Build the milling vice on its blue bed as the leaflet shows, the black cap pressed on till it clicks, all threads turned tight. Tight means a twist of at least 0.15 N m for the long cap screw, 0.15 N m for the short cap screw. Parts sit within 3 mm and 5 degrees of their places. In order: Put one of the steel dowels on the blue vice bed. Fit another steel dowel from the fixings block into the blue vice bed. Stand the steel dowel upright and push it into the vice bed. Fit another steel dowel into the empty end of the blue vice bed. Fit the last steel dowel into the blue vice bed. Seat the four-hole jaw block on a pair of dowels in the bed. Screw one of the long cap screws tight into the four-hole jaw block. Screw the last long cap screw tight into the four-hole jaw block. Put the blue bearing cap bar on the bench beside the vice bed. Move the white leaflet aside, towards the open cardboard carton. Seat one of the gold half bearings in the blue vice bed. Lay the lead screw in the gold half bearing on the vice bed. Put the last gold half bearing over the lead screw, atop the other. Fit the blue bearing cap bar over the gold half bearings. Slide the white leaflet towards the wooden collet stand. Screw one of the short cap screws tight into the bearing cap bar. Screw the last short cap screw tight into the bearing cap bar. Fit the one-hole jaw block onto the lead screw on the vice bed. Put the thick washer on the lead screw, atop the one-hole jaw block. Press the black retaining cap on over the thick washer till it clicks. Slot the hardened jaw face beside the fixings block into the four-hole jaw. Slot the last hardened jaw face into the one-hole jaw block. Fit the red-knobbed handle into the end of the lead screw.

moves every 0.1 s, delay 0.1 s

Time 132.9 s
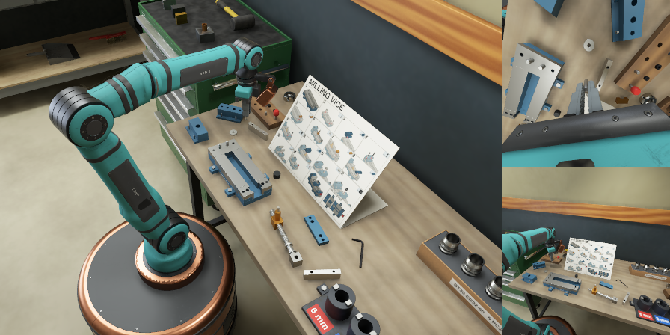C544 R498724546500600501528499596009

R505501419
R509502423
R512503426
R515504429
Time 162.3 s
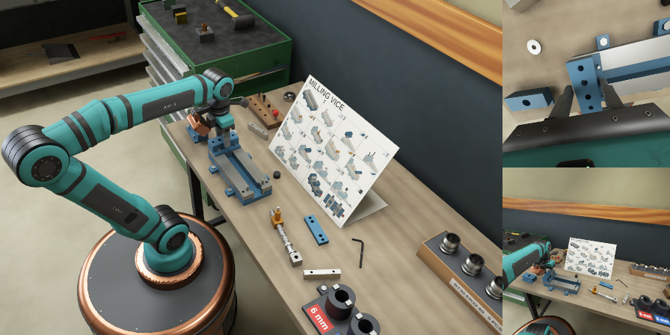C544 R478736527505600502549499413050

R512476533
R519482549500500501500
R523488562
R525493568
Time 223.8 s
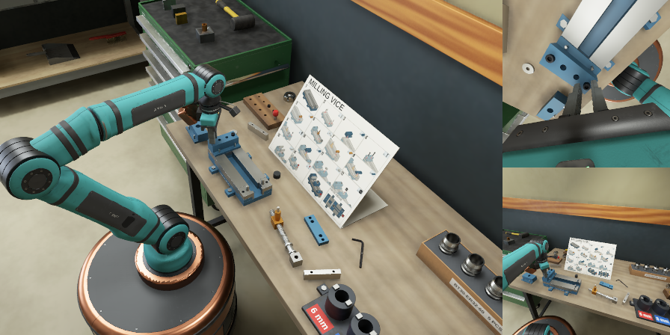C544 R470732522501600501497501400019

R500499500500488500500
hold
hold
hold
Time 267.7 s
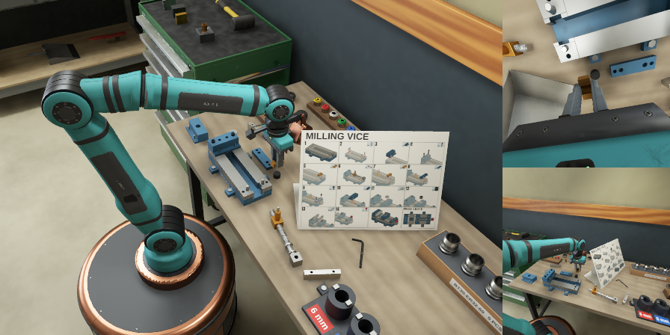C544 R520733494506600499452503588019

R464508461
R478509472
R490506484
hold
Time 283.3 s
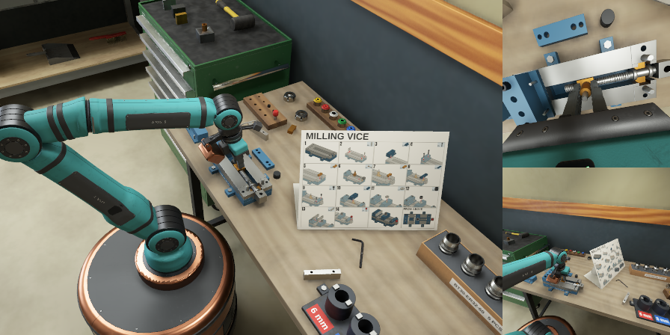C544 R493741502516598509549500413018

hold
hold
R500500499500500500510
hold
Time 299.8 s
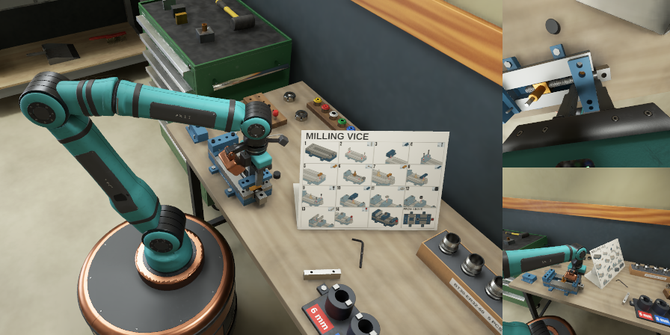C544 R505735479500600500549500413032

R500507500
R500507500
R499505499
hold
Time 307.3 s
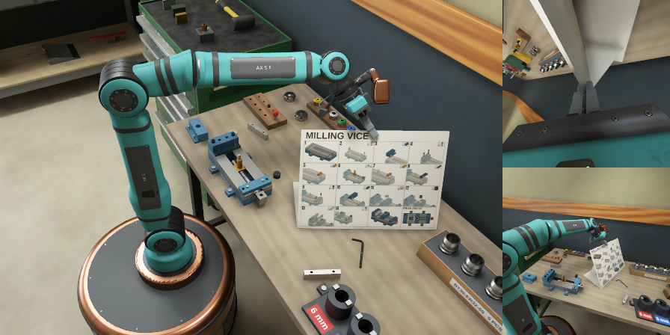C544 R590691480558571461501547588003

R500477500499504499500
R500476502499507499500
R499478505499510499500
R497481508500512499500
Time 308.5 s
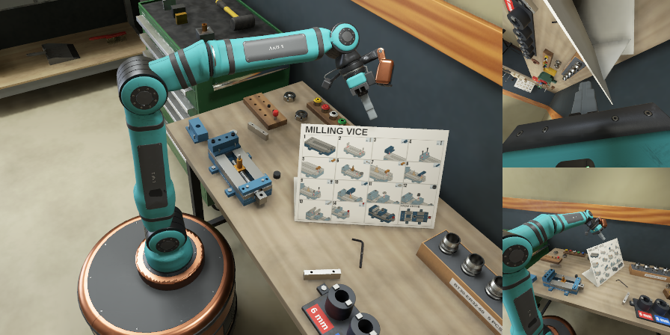C544 R588680487543571445529547583000

R497501501500497501534
R495503502500493502500
R492506503501489503500
R490508503501487504500
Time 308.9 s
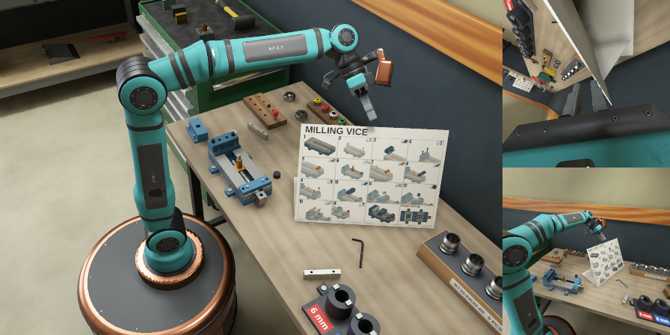C544 R587681487545572447525547585034

R489509503501486504500
R491510503501486504500
R497512500
R504514495
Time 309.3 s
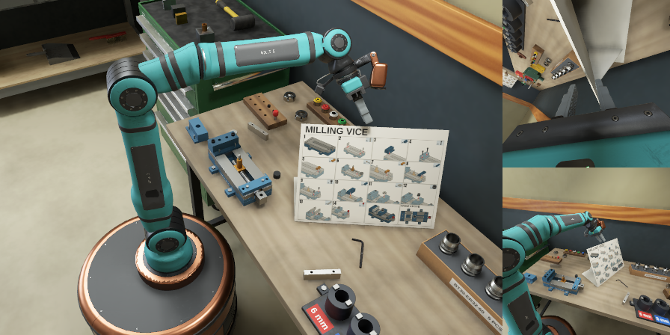C544 R585684488548574454511547587034

R509516491500498501500
R511517489
R511518489
R510517490
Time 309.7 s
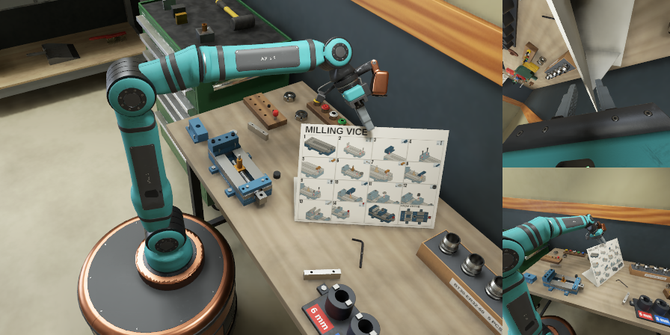C544 R587690486549575456506547588034

R507511493
R503505496
hold
R499499500500500499466
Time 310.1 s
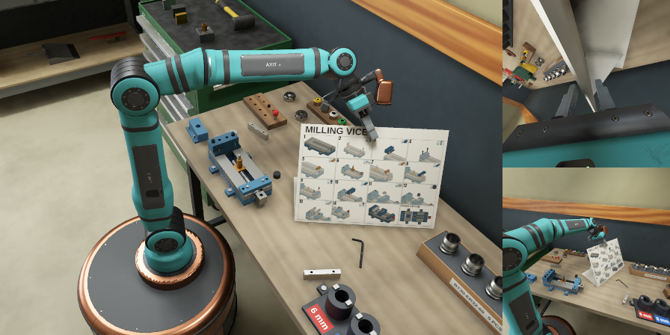C544 R590694483549575456506547588034

hold
hold
hold
hold
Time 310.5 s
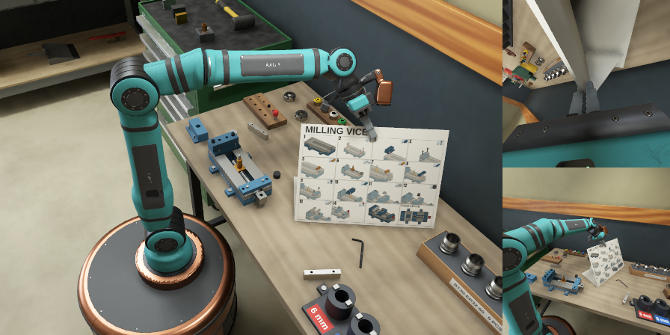C544 R590694483550575456506548588003

hold
R499497500
R500494500502501500500
R503492502502504500500
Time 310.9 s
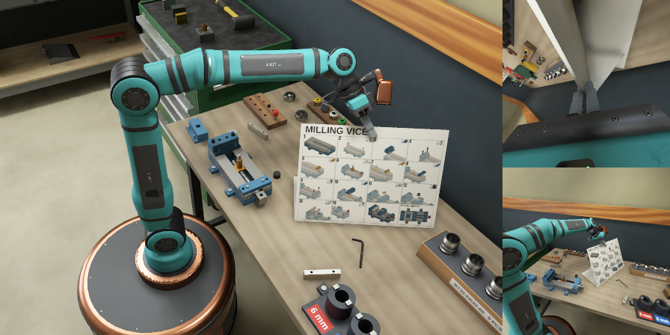C544 R590694483549575455506548587003

R507490505501508500500
R511492507500511500500
R512495508499513499500
R512496508499514499500
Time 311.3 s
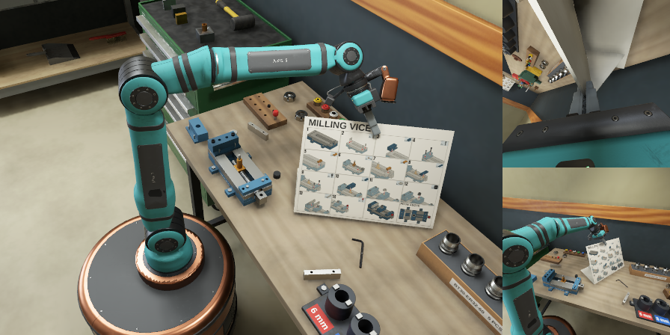C544 R593692485545576453514547587003

R511496508499515499500
R510497508499515499500
R508498507499515499500
R506498506500515500500
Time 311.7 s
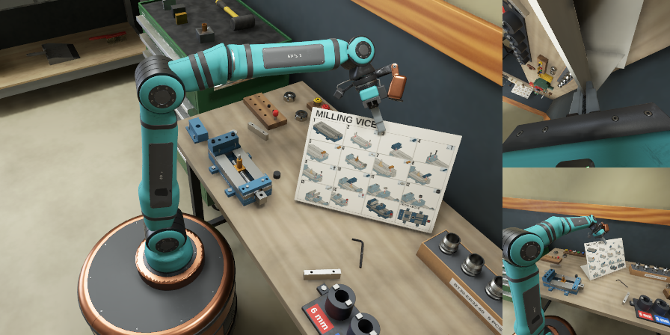C544 R597692487536575445529547583003

R503498506500515500500
R501498506499514500500
R497498506499514499500
R494497505499513499500
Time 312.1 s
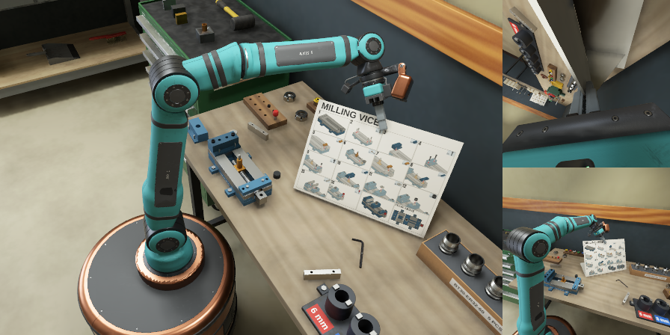C544 R599692489526576440543547577003

R491498505500512500500
R489498506499512500500
R487498507499511500500
R484498508499511500500
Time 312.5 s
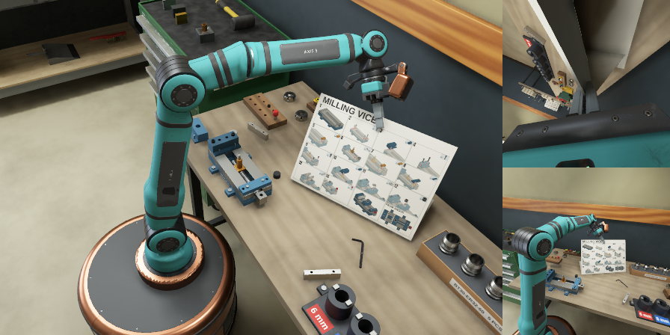C544 R596692491517576437554547570003

R481498509500510500500
R479498511500510500500
R479498512499510500500
R478498513499510500500
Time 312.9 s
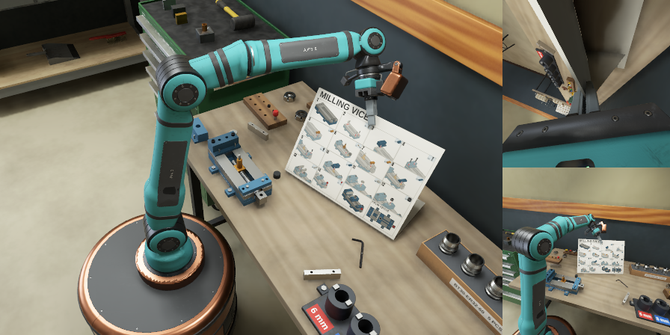C544 R590692494509576435562547563003

R477498515499510500500
R477498516500509500500
R477498517500509500500
R478498518500509500500
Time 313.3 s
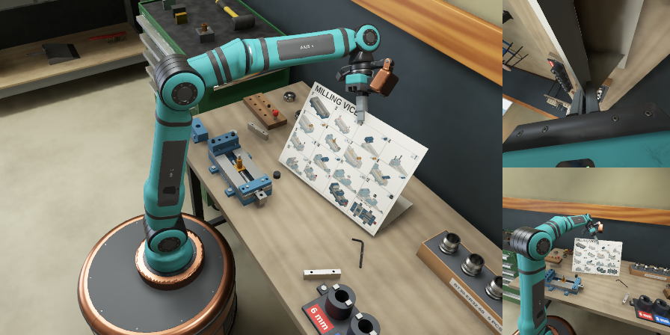C544 R583692499502575434569547555003

R479498518499509500500
R480498519499508500500
R482499518499508500500
R485501516500507500500
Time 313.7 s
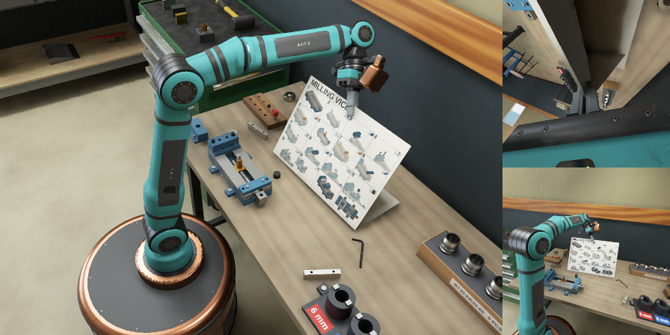C544 R577692505495575434574547548003

R488503512500505500500
R493505507500503500500
R495506503
R498504501
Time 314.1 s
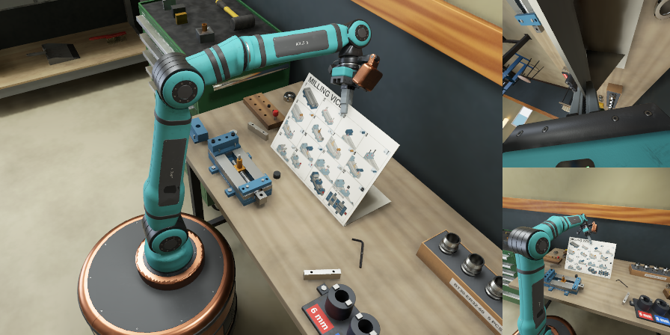C544 R573693509491576435577546544003

hold
hold
R499501499500500499500
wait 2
R499500499500500499531
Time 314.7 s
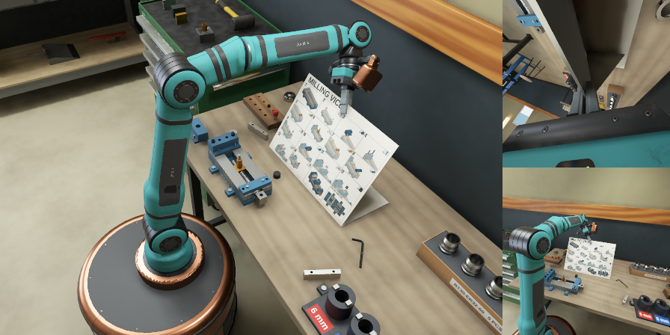C544 R573694509490575434577548543003

R499497500
R499489507
R500480515
R502474522
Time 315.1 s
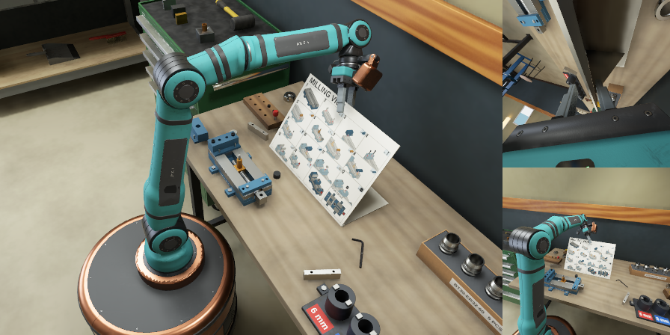C544 R573692510491575434577547543034

R502473523
R501480516
R500489508
hold
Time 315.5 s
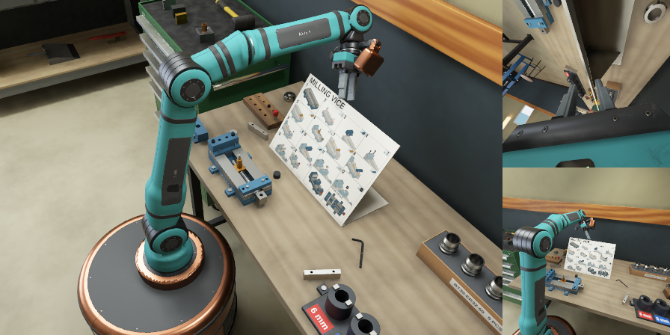C544 R574685517491575434577547543034

hold
R499498500
hold
R497495498501499500494
R493489494502496500500
R483484496505490500500
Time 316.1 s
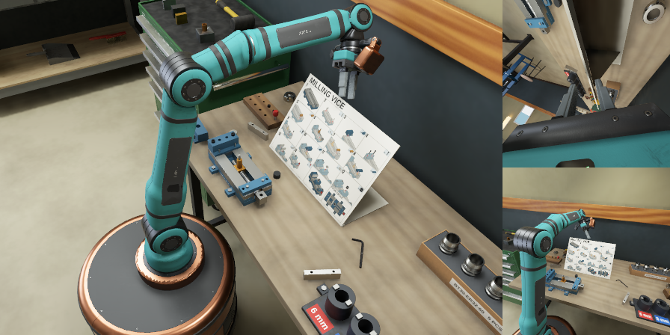C544 R574684517491575435577547543034

R468483507510482500500
R455487523514474501500
R445492539518467502500
R443500552520462505500
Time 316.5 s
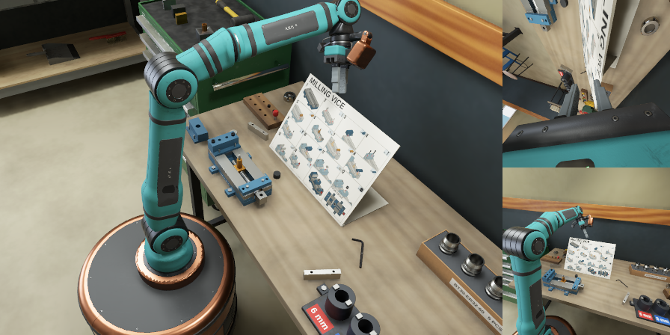C544 R566679519501581441568543560028

R443506560521459507500
R445511565521458510500
R448516569520457512500
R452521570518458514500
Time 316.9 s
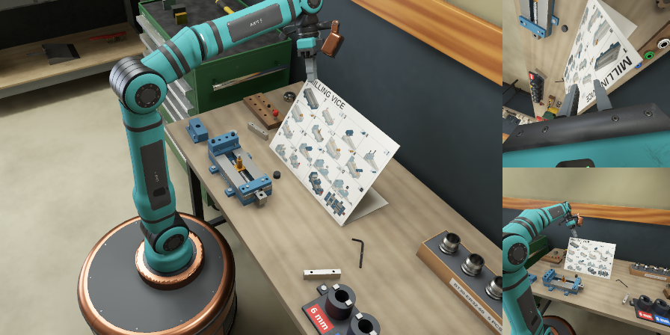C544 R548681537517592464531529591028

R456528571516459515500
R462536569514461515500
R469544566512464515500
R476554560509471513500
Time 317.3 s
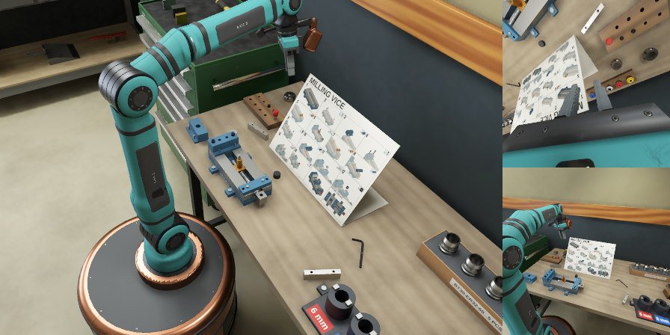C544 R533689561512599489481513597028

R483561553506479510500
R487567546504488507500
R488571540
R487571534
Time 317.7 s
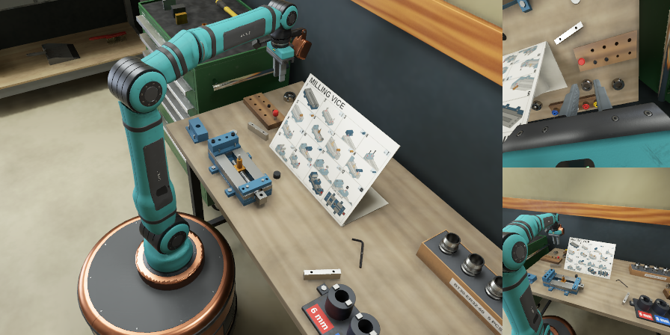C544 R527708579502600499454502589028

R485569530
R485559524501500500500
R487547517
R491530510
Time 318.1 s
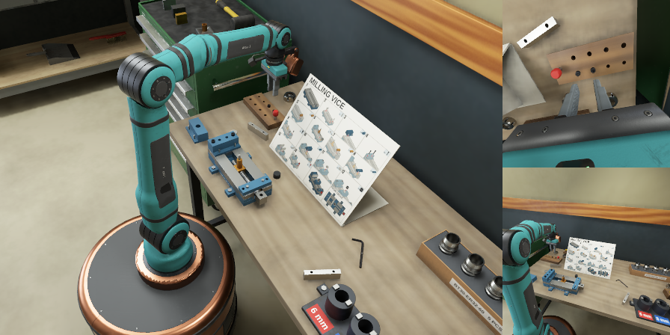C544 R522733591500600500452500588028

R495515505
hold
hold
hold
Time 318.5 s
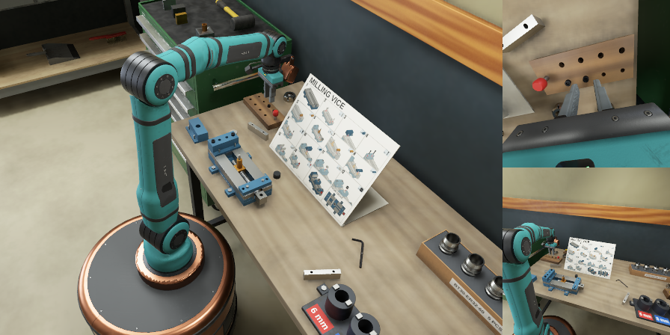C544 R520739593500600500452500588028

hold
hold
hold
R500499498
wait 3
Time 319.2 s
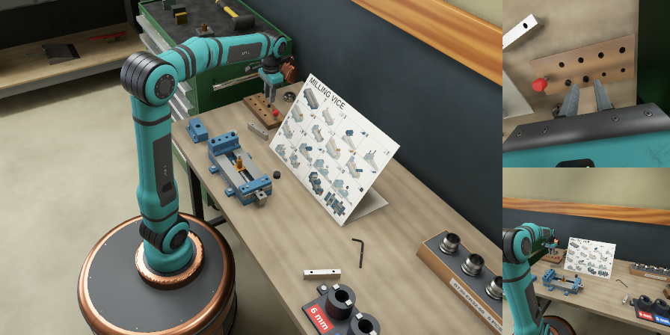C544 R520739593500600500452500588028

R500505498
R499512498
R499519498
R499520499
R499516499
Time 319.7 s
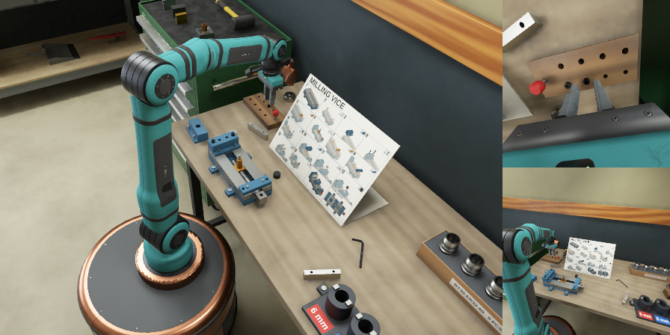C544 R520743593500600500452500588028

R500510499
hold
hold
hold
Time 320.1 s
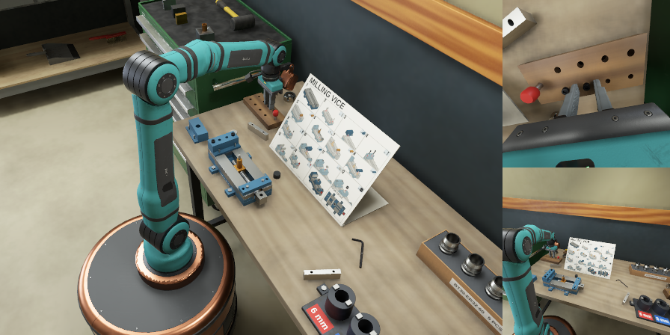C544 R520747593500600500452500588028

R499499499500500500472
hold
hold
hold
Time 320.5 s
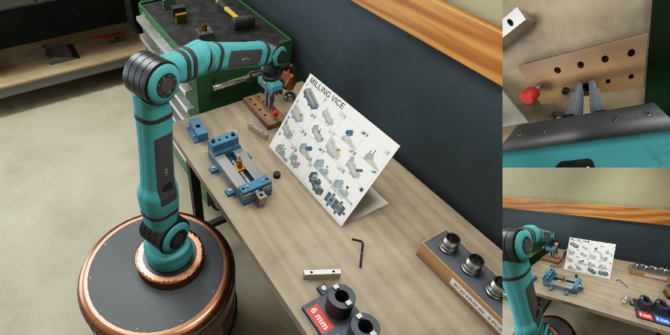C544 R520748593500600500452500588012

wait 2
R500488499
R500476498500499500500
R500460492500494500500
R499450482500487500500
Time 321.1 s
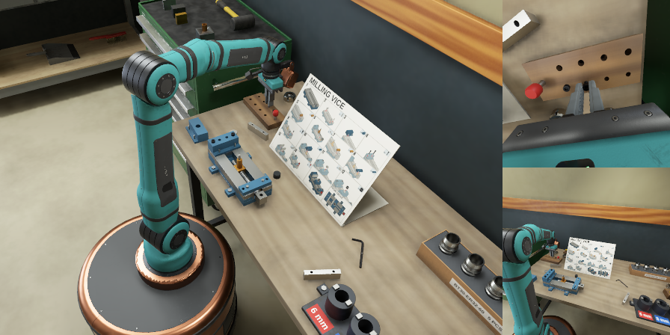C544 R520743593500600500452500588012

R498449464500476500500
R497455446500468500500
R496466431500461500500
R496475423500458500500
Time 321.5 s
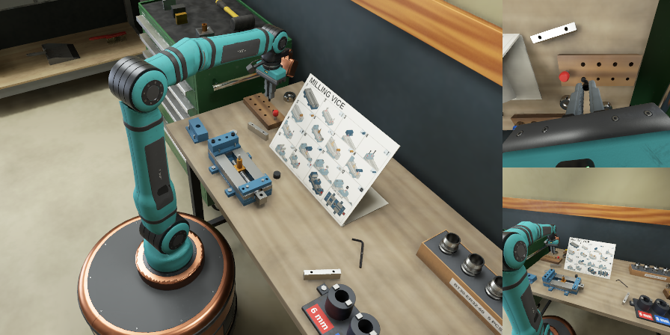C544 R520728581500600500430500571012

R496482420499455500500
R497487419499454500500
R497491418499453500500
R496493418499452500500
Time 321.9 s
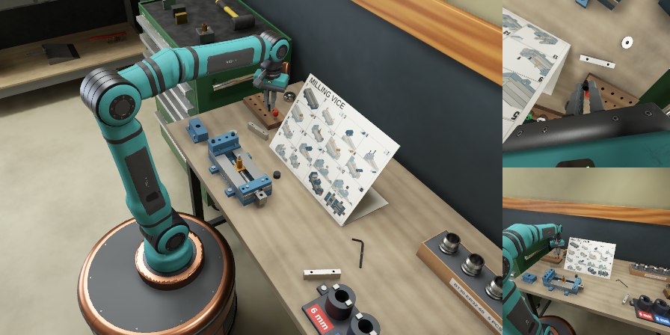C544 R519722554500600500404500527012

R496495417499452500500
R496496417499452500500
R496498417499453500500
R496500418499454500500
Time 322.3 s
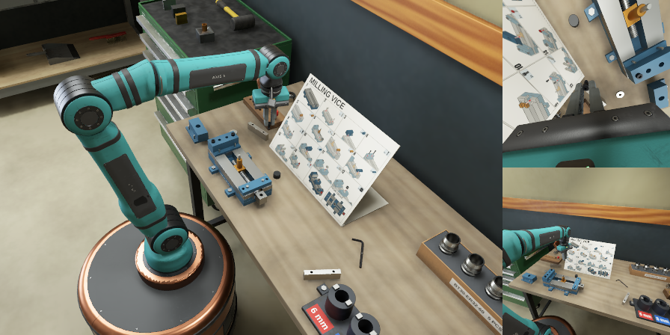C544 R517720524500600501406500466012

R496502418499455500500
R496505419499457500500
R496509423499460499500
R497514431499465499500
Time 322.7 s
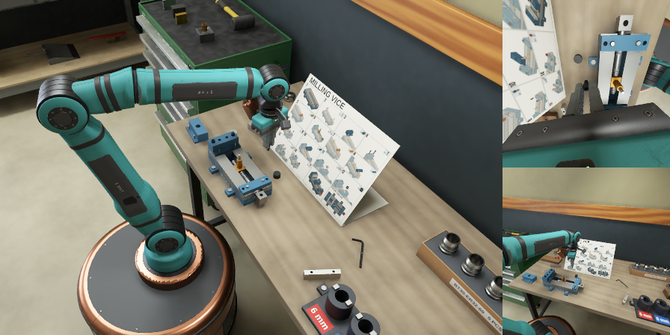C544 R516721501500600501430500429012

R497519449499474500500
R499521468498484500500
R499516484498492500500
hold
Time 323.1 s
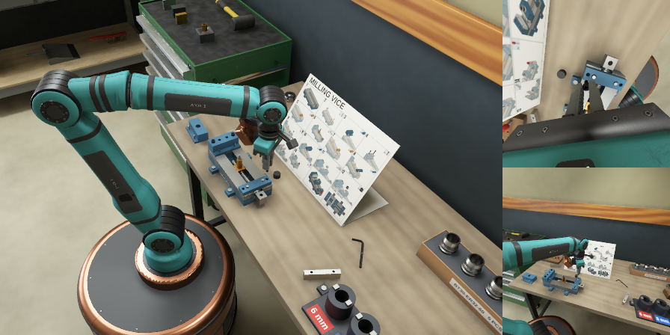C544 R515727485500600500453500412012

hold
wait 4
R499500500
hold
hold
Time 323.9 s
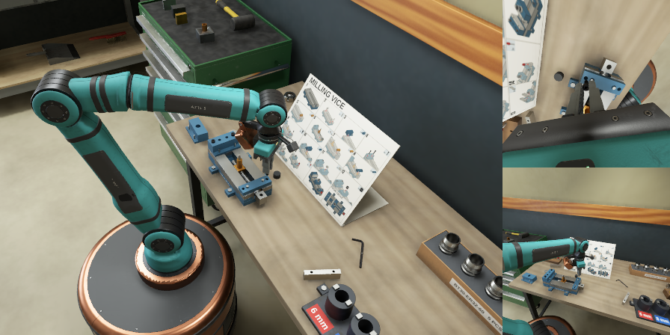C544 R515729484500600499454500411012

hold
R499503500
R499506501
R499510501
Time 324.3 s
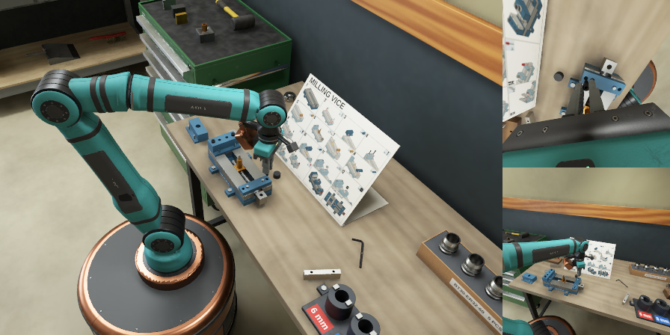C544 R515730484500600499454499411012

R499510500501500499500
R499510499
R499509499
R499510500500500500500
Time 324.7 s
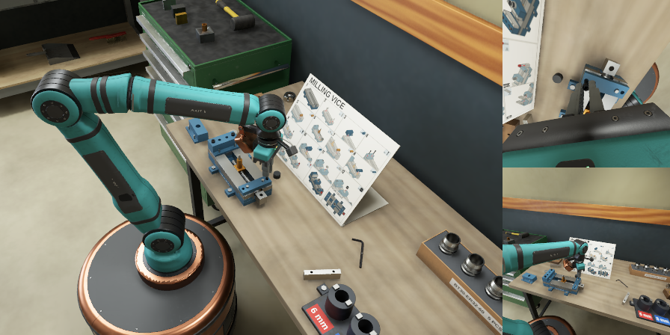C544 R515733484501600500454500411012

R499510500
R499509500
R499507500
hold
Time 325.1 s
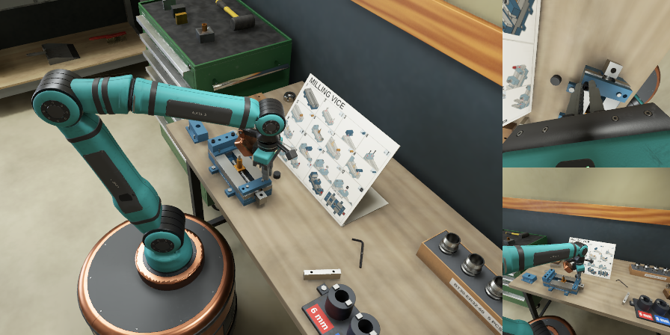C544 R515737484500600500454500411012

R499502499
hold
hold
R499501500500503500500
R499501500500510500500
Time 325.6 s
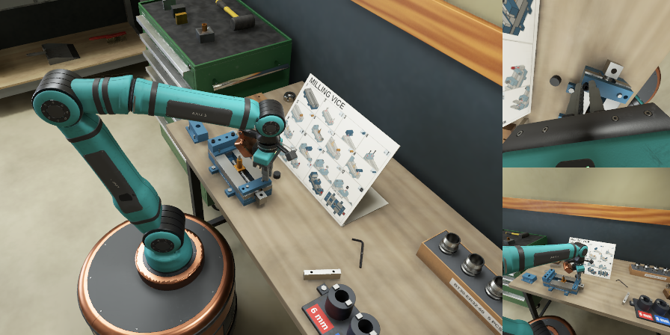C544 R515737484500600500454500411012

R499501500500529500500
R499501499500548500500
R499501499500563500500
R499501499500569500500
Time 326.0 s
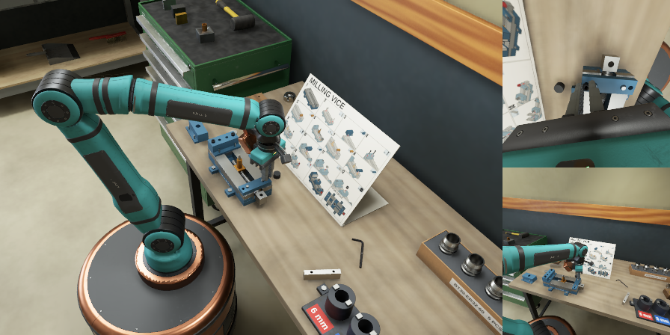C544 R515737484500600500426500432012

R499501499500572500500
R499501499500572500500
R499501499500572500500
R499500499500572500500
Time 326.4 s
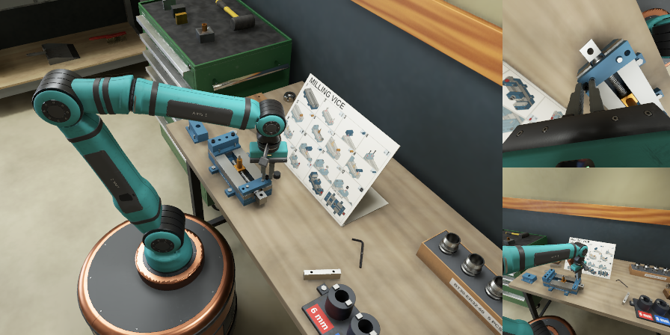C544 R515737484500600500400500507012

R499500499500572500500
R499500499500572500500
R499500499500572500500
R499500500500571500500
